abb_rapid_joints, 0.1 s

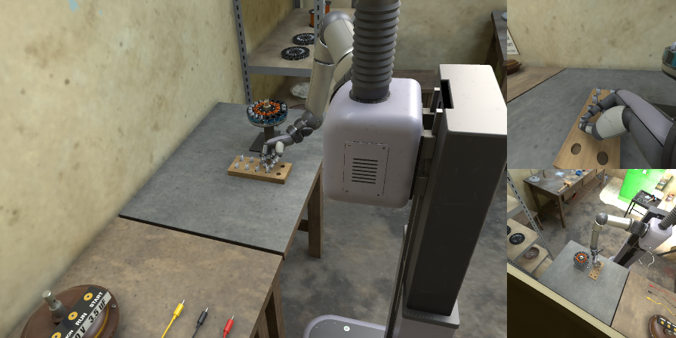R joints 127 67 -23 104 -109 49 69, 350 -294 845, 11 78 -61, 99 -14 0, 0, tips 13 30 104, 13 48 105, 6 37 54, -8 33 49. Torso joints 816. Base. Camera 27 625 1586, 30 -73 -61, -95 -30 -11
MoveAbsJ [127.5,66.6,-22.7,104.3,-108.7,49.1,69.3], vmax, fine, tool0;
g_MoveTo 0.0;
Set_thumb [13.0,29.8,104.2];
Set_index [13.5,47.5,105.3];
Set_middle [5.7,36.8,54.1];
Set_ring [-8.0,33.5,49.1];
Set_torso [816.5];
Set_base [0.0,0.0,0.0];

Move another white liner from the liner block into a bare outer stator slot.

MoveAbsJ [138.7,57.6,-36.3,110.6,-105.6,54.7,70.5], vmax, fine, tool0;
Set_thumb [13.8,37.5,101.5];
Set_index [14.8,39.0,102.4];
Set_middle [5.7,37.8,53.1];
Set_ring [-8.0,34.5,48.1];
Set_base [0.1,0.0,0.0];
